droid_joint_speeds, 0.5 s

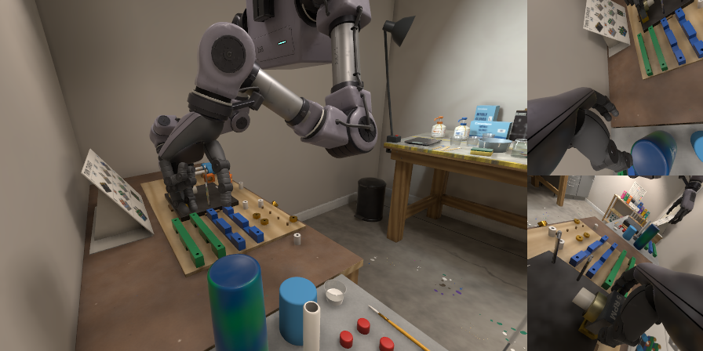R joints 0 15 97 52 -96 -85, 371 -256 124, 0 -1 -100, -2 100 -1, 62, tips 15 8 125, 24 85 126, 5 85 126, -12 41 60, -27 39 54. L joints 9 20 119 31 -103 -49, 450 343 298, 4 38 -93, -52 80 30, 65, tips 15 -7 125, 24 -86 125, 5 -87 125, -11 -40 66, -27 -37 60. Torso joints 796. Base. Camera 559 715 466, -48 -82 -32, -85 52 -5

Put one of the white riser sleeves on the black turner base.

[-0.18, 0.13, 0.44, 0.16, -0.08, 0.28, 0.49, 0.000, 0.017, 0.000, -0.002, -0.017, 0.000, 0.000, -0.019, 0.000, 0.001, 0.000, 0.007, 0.001, -0.002, 0.008, 0.00, 0.00, 0.00, 0.00, 0.00, 0.00, 0.33, 0.000, 0.000, 0.000, 0.000, 0.000, 0.000, 0.000, 0.000, 0.000, 0.000, 0.000, 0.000, 0.000, 0.000, 0.000, 0.000, 0.000, 0.000, 0.000]
